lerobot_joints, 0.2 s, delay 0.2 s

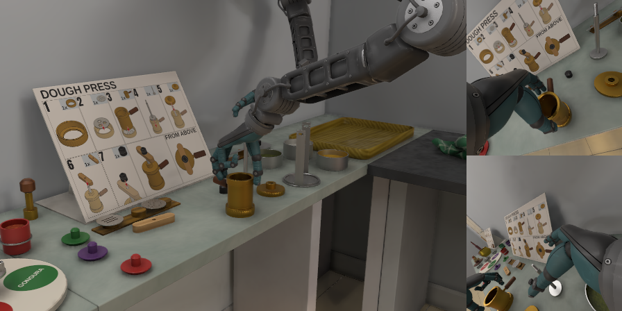R joints -54 45 -48 109 66 59 21, 88 -148 940, 56 70 -44, 78 -63 0, 96, tips 15 -12 123, 23 106 124, 6 106 125, -10 40 66. L joints -14 49 -55 117 0 -34 24, 214 117 848, -2 1 -100, -68 73 2, 75, tips 15 -2 124, 24 -92 125, 6 -92 125, -10 -41 66. Torso joints 557. Base. Camera 530 1165 1215, -27 -92 -28, -96 27 1
{"right_j1.pos": -54.1, "right_j2.pos": 45.3, "right_j3.pos": -47.7, "right_j4.pos": 109.2, "right_j5.pos": 65.7, "right_j6.pos": 59.2, "right_j7.pos": 21.2, "right_grip.pos": 100, "right_thumb_x.pos": 15.0, "right_thumb_y.pos": -12.3, "right_thumb_z.pos": 123.0, "right_index_x.pos": 23.3, "right_index_y.pos": 105.5, "right_index_z.pos": 124.3, "right_middle_x.pos": 5.9, "right_middle_y.pos": 106.3, "right_middle_z.pos": 125.3, "right_ring_x.pos": -10.2, "right_ring_y.pos": 40.2, "right_ring_z.pos": 66.4, "left_j1.pos": -13.5, "left_j2.pos": 49.3, "left_j3.pos": -55.0, "left_j4.pos": 117.3, "left_j5.pos": -0.1, "left_j6.pos": -34.4, "left_j7.pos": 24.4, "left_grip.pos": 78, "left_thumb_x.pos": 15.1, "left_thumb_y.pos": -1.7, "left_thumb_z.pos": 124.4, "left_index_x.pos": 23.8, "left_index_y.pos": -91.9, "left_index_z.pos": 125.5, "left_middle_x.pos": 6.2, "left_middle_y.pos": -91.9, "left_middle_z.pos": 125.1, "left_ring_x.pos": -10.0, "left_ring_y.pos": -40.5, "left_ring_z.pos": 65.7, "t1.pos": 556.7, "forward.pos": 0.0, "left.pos": 0.0, "turn_left.pos": 0.0}

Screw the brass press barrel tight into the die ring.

{"right_j1.pos": -54.1, "right_j2.pos": 45.4, "right_j3.pos": -47.7, "right_j4.pos": 109.2, "right_j5.pos": 65.7, "right_j6.pos": 59.2, "right_j7.pos": 21.2, "right_grip.pos": 100, "right_thumb_x.pos": 14.9, "right_thumb_y.pos": -12.0, "right_thumb_z.pos": 123.1, "right_index_x.pos": 23.1, "right_index_y.pos": 105.7, "right_index_z.pos": 124.2, "right_middle_x.pos": 6.0, "right_middle_y.pos": 106.3, "right_middle_z.pos": 125.3, "right_ring_x.pos": -10.2, "right_ring_y.pos": 40.2, "right_ring_z.pos": 66.3, "left_j1.pos": -37.5, "left_j2.pos": 22.7, "left_j3.pos": -36.0, "left_j4.pos": 116.3, "left_j5.pos": -39.2, "left_j6.pos": -51.0, "left_j7.pos": 59.9, "left_grip.pos": 78, "left_thumb_x.pos": 15.2, "left_thumb_y.pos": -1.3, "left_thumb_z.pos": 124.4, "left_index_x.pos": 23.8, "left_index_y.pos": -91.9, "left_index_z.pos": 125.4, "left_middle_x.pos": 6.2, "left_middle_y.pos": -91.7, "left_middle_z.pos": 125.1, "left_ring_x.pos": -10.0, "left_ring_y.pos": -40.5, "left_ring_z.pos": 65.8, "t1.pos": 556.4, "forward.pos": 0.0, "left.pos": 0.0, "turn_left.pos": 0.0}
